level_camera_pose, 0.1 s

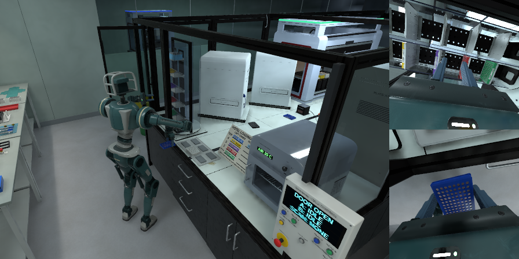R -233 1184 1913, 0 100 0, 56 0 -83, 83. L -412 833 2196, 96 -1 27, 1 100 0, 34. Base. Camera 1254, 0 48 88, 100 0 0
R442796728500600500556500417083 L397708799596499527501600500034 B500500500

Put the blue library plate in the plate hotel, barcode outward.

R435796727499600499569500428073 L394720793598499522501600500034
